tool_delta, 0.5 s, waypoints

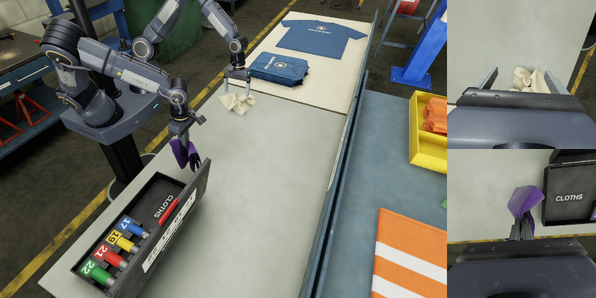R -150 668 672, 0 100 0, -45 0 -89, 3. L 59 693 1041, -1 99 -13, -89 5 45, 101. Base. Camera 855, -1 73 69, 100 1 0

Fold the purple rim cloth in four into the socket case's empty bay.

R500500500500500500497 L500500500500500500500 B500500500
